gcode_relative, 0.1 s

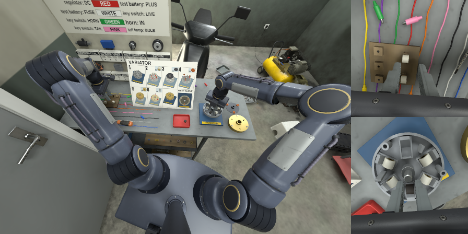R 498 -75 90, 0 0 -100, -30 -95 0, 17. L 403 584 93, 0 0 -100, -95 -31 0, 28. Base. Head 17 59. Camera 39 21 677, 50 15 -85, 29 -96 0

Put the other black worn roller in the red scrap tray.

G4 P0
